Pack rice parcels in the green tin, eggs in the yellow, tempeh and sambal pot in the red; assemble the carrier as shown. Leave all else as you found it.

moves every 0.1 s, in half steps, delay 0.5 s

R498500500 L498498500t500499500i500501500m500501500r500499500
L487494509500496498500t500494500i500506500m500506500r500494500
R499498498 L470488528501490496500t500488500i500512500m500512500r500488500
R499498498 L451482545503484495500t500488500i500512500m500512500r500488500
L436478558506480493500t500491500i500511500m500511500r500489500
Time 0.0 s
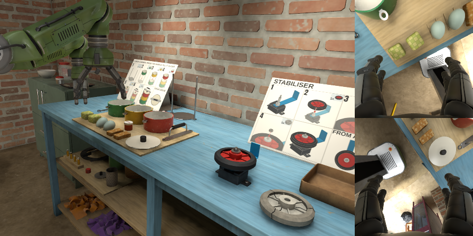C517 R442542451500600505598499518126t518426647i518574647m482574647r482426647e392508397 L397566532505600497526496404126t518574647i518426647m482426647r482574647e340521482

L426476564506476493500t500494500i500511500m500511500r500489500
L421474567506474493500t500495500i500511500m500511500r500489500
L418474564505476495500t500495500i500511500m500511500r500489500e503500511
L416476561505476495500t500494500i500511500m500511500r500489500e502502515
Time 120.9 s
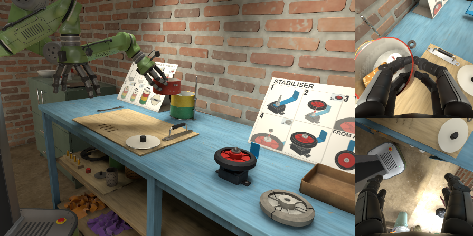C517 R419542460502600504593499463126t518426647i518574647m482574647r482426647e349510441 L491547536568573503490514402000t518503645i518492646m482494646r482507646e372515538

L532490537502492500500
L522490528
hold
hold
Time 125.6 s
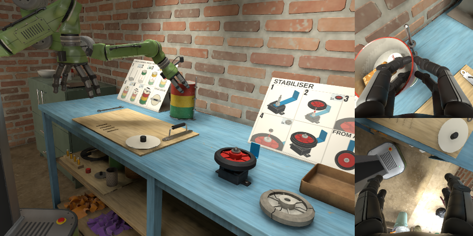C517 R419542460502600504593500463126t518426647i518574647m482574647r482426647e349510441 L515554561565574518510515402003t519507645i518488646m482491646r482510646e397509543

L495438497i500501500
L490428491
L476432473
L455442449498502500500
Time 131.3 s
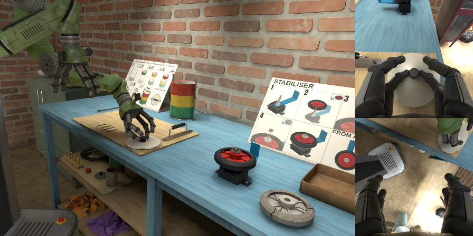C517 R419542460502600504593500463126t518426647i518574647m482574647r482426647e349510441 L475585474555564446430500428035t519526647i518474647m482484649r482519649e369528531

L512430557500490500500
L519442579500486500500
L522452592500482500500
L522458599500482500500
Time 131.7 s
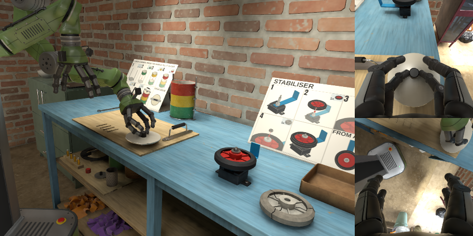C517 R419542460502600504593500463126t518426647i518574647m482574647r482426647e349510441 L476573475555565447431499428035t519526647i518474647m482483649r482519649e368525532

L522458599500482500500
L522458599500480498500
L520458598500480498500
L520458598500480500500
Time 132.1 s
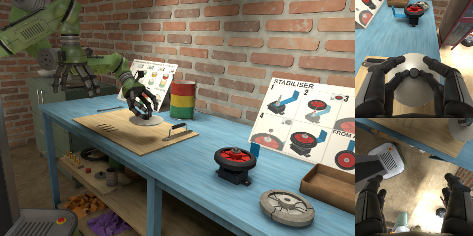C517 R419542460502600504593500463126t518426647i518574647m482574647r482426647e349510441 L480561490560565452438499422035t519526647i518474647m482483649r482519649e367522535

L522458599502480500500
L522460599502480500500
L522458599500482500500
L521458596500482500500
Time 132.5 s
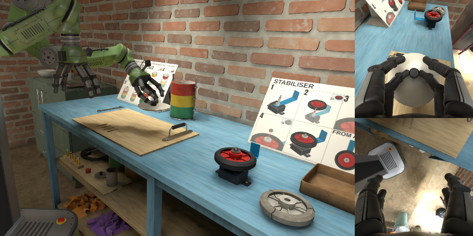C517 R419542460502600504593500463126t518426647i518574647m482574647r482426647e349510441 L484553509565564460448499415035t519526647i518474647m482483649r482519649e367520538

L521458596500480500500
L524462591502482499500
L526468583502486499500
L530478569500490500500
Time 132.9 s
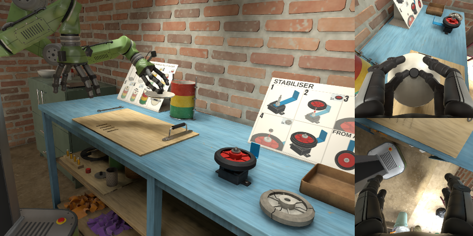C517 R419542460502600504593500463126t518426647i518574647m482574647r482426647e349510441 L489545530570564469460499408035t519526647i518474647m482483649r482519649e371517542

L533486558500494500500
L534494546
L528496534
L514498518
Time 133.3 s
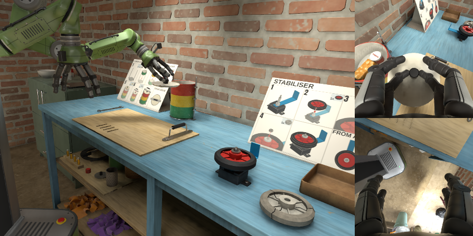C517 R419542460502600504593499463126t518426647i518574647m482574647r482426647e349510441 L496536553574564479473499404035t519526647i518474647m482483649r482519649e377513547

hold
L496496499
hold
hold
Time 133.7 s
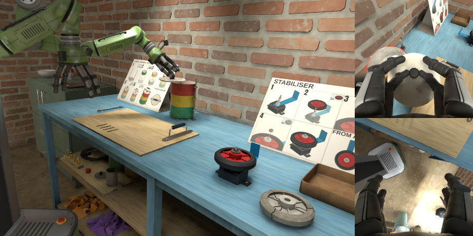C517 R419542460502600504593499463126t518426647i518574647m482574647r482426647e349510441 L503535563574564480475499403035t519526647i518474647m482483649r482519649e385510552

hold
L500500498
hold
hold
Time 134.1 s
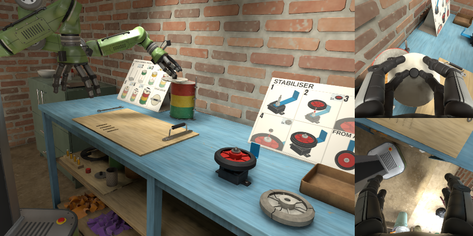C517 R419542460502600504593499463126t518426647i518574647m482574647r482426647e349510441 L504535564574564481475499403035t519526647i518474647m482483649r482519649e385509552

hold
L513496516
L527496534
L536498544
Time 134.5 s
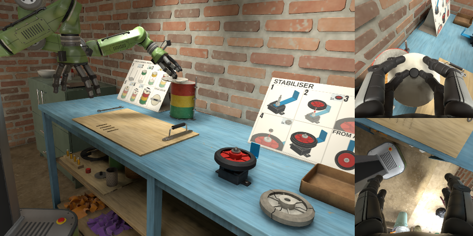C517 R419542460502600504593500463126t518426647i518574647m482574647r482426647e349510441 L504535564574564481475499403035t519526647i518474647m482483649r482519649e386509552

L538500545
L536500544
L529502538
L516512525
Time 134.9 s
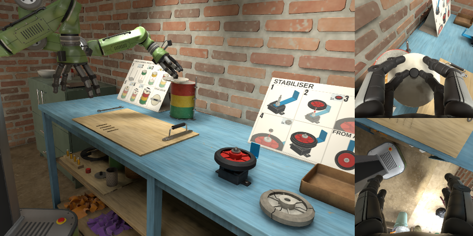C517 R419542460502600504593499463126t518426647i518574647m482574647r482426647e349510441 L507535567574564481475499403035t519526647i518474647m482483649r482519649e389508554

L504520509
L498522500
L499516498
L499508498
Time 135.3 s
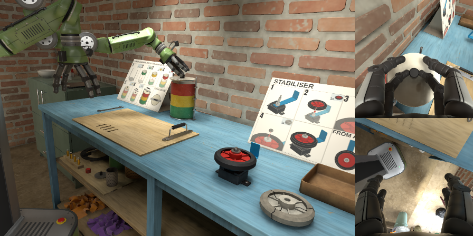C517 R419542460502600504593499463126t518426647i518574647m482574647r482426647e349510441 L516536577574564480475499403035t519526647i518474647m482483649r482519649e398503560

hold
hold
Lm500492500r500506500
Lm500488500r500509500
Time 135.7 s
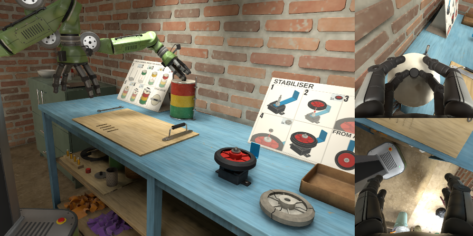C517 R419542460502600504593499463126t518426647i518574647m482574647r482426647e349510441 L516540578574564480475499403035t519526647i518474647m482483649r482519649e398504561

Lr500511500
Lr500506500
Lm500500499r500500499
Lm500503498r500497498
Lm500503498r500497498
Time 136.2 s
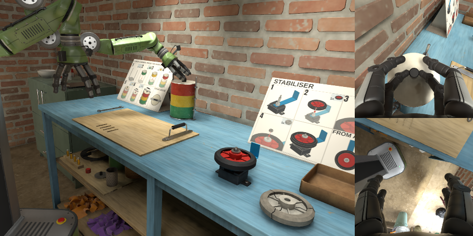C517 R419542460502600504593499463126t518426647i518574647m482574647r482426647e349510441 L516540578574564481475499403035t519526647i518474647m482479649r482522649e398504561

Lm500502498
Lr500499499
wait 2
L499482498
L499464498
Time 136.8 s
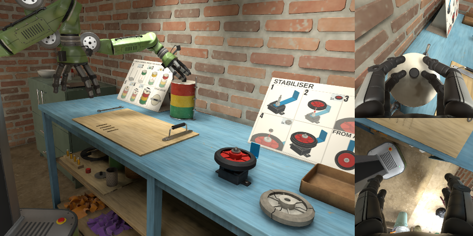C517 R419542460502600504593499463126t518426647i518574647m482574647r482426647e349510441 L516540578574564481475499403035t519526647i518474647m482476647r482524647e398504561

L496452499
L496452499
L498456500
L499468498
L499482498
hold
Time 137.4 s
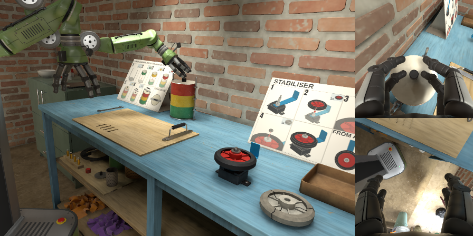C517 R419542460502600504593500463126t518426647i518574647m482574647r482426647e349510441 L516533578574564481475500403035t519526647i518474647m482476647r482524647e399502561

hold
hold
B503498500
B510490500
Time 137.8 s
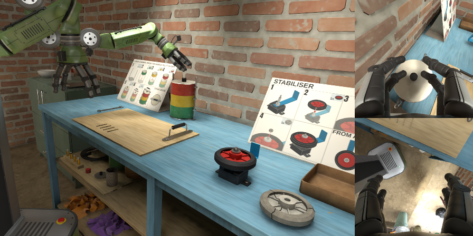C517 R419542460502600504593499463126t518426647i518574647m482574647r482426647e349510441 L516528578574564481475499403035t519526647i518474647m482476647r482524647e399499561

B519480500
L504502491502500500500 B528471500
B536464500
B541458501
B543456501
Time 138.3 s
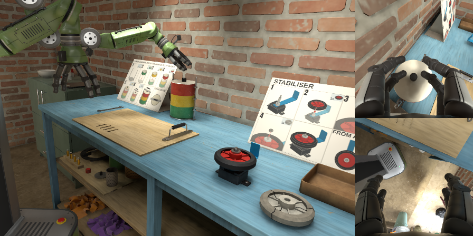C517 R420542459503600504593499463126t518426647i518574647m482574647r482426647e350510439 L517528577574564480475499403035t519526647i518474647m482476647r482524647e401499559

B542457500
B539460500
B533466500
B525475500
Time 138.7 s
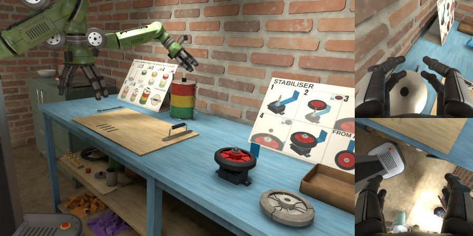C517 R433542447502600504593499463126t518426647i518574647m482574647r482426647e365510425 L530528564574564481475500403035t519526647i518474647m482476647r482524647e415499545

B515485500
hold
L492496508
hold
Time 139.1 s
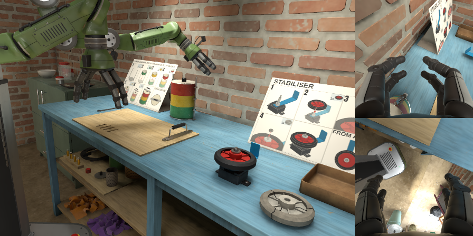C517 R451542429502600504593500464126t518426647i518574647m482574647r482426647e382510408 L548528547574564481475500403035t519526647i518474647m482476647r482524647e432500528

hold
hold
hold
hold
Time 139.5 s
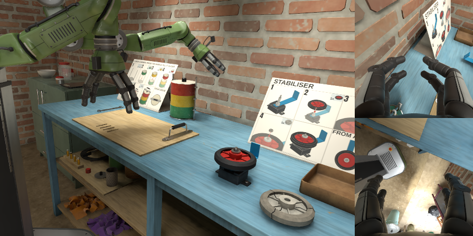C517 R456542423502600504593500464126t518426647i518574647m482574647r482426647e385510404 L553528541574564481475500403035t519526647i518474647m482476647r482524647e435500524

hold
hold
hold
L488508491503514503500t500499500i500501500m500501500r500499500
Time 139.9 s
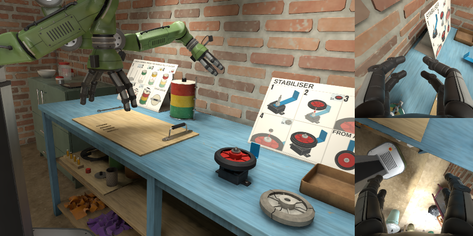C517 R456542424502600504593499464126t518426647i518574647m482574647r482426647e386510404 L553528542574564481475500403035t519526647i518474647m482476647r482524647e436499525

L480518481507530506500t500498499i500504499m500504499r500496499
L477524478508536508500t500489497i500517495m500516495r500483495
L477522478508536508500t500499500i500501500m500501500r500498500
L475522477508536508500t500491498i500513496m500513496r500487496
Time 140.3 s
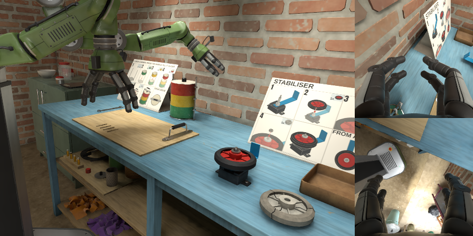C517 R456542424502600504593499464126t518426647i518574647m482574647r482426647e385510404 L553528542574564481475500403035t519526647i518474647m482476647r482524647e436500524

L475522477508536508500t500503502i500494503m500493503r500508503
L475522477506536510500i500496502m500494502r500506502
L475522477506536510500
L475522477508536508500
